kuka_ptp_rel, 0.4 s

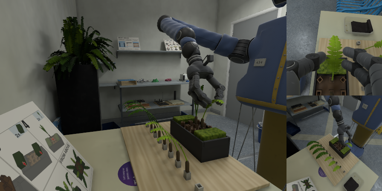R joints 120 32 -121 128 -24 5 -171, 605 108 1011, 5 65 -76, 100 -4 4, 33, tips 0 -29 176, 15 27 178, -15 27 177. Torso joints 628. Base. Camera 992 533 1132, -27 -94 -19, -96 28 -2

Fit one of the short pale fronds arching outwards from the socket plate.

PTP_REL {A1 -0.31, A2 -0.01, A3 -0.11, A4 -0.01, A5 0.07, A6 -0.26, A7 -0.26}
GRIP(31.6)
SET_thumb({thumb_x 0.0, thumb_y -7.8, thumb_z 2.2})
SET_index({index_x 0.0, index_y 6.2, index_z 1.4})
SET_middle({middle_x 0.0, middle_y 5.8, middle_z 1.7})
